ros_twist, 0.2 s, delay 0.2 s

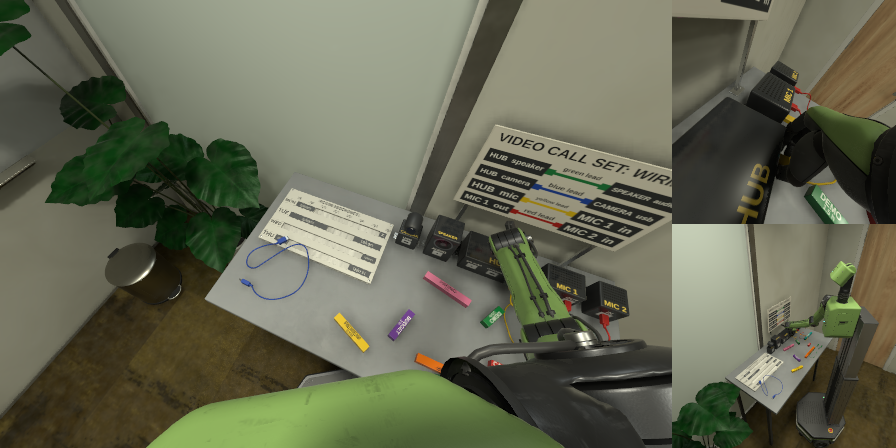R 332 -563 37, 5 -5 -100, -62 -78 1, 17, tips 12 30 124, 25 61 124, 7 64 125, -10 43 55. Base. Head -9 57. Camera 119 -10 818, 53 -8 -84, -15 -99 0

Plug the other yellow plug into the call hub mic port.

twist: {linear: {x: -0.054, y: 0.036, z: 0.100}, angular: {x: -0.17, y: 0.07, z: 0.00}}
gripper: {position: 0.028}
thumb: {thumb_x: 0.000, thumb_y: 0.000, thumb_z: 0.000}
index: {index_x: -0.003, index_y: -0.008, index_z: 0.004}
middle: {middle_x: 0.000, middle_y: 0.000, middle_z: 0.000}
ring: {ring_x: 0.000, ring_y: -0.003, ring_z: 0.014}
cmd_vel: {linear: {x: 0.000, y: 0.000}, angular: {z: 0.00}}
head: {pan: 0.00, tilt: 0.00}
